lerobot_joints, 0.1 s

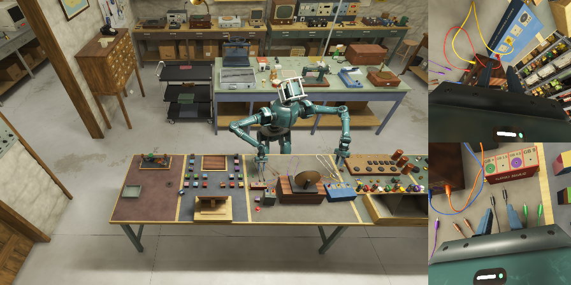R joints 100 83 -123 127 -137 55 73, 431 -365 895, 55 -9 -83, -19 -98 -2, 31. L joints 118 37 -128 78 -63 45 129, 637 212 1036, 44 -26 -86, 90 20 40, 31. Torso joints 395. Base. Camera 1551 -1059 2500, -69 16 -71, 25 97 -2
{"right_j1.pos": 100.4, "right_j2.pos": 82.8, "right_j3.pos": -122.9, "right_j4.pos": 126.8, "right_j5.pos": -136.5, "right_j6.pos": 55.4, "right_j7.pos": 72.8, "right_grip.pos": 29, "left_j1.pos": 117.6, "left_j2.pos": 36.5, "left_j3.pos": -128.0, "left_j4.pos": 77.8, "left_j5.pos": -63.1, "left_j6.pos": 45.2, "left_j7.pos": 128.8, "left_grip.pos": 29, "t1.pos": 394.6, "forward.pos": 0.0, "left.pos": 0.0, "turn_left.pos": 0.0}

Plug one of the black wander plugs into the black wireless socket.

{"right_j1.pos": 96.5, "right_j2.pos": 80.5, "right_j3.pos": -124.8, "right_j4.pos": 123.2, "right_j5.pos": -143.2, "right_j6.pos": 52.5, "right_j7.pos": 78.3, "right_grip.pos": 29, "left_j1.pos": 117.9, "left_j2.pos": 36.0, "left_j3.pos": -125.0, "left_j4.pos": 76.4, "left_j5.pos": -66.8, "left_j6.pos": 52.6, "left_j7.pos": 122.4, "left_grip.pos": 29, "t1.pos": 394.8, "forward.pos": -0.1, "left.pos": 0.0, "turn_left.pos": 0.0}
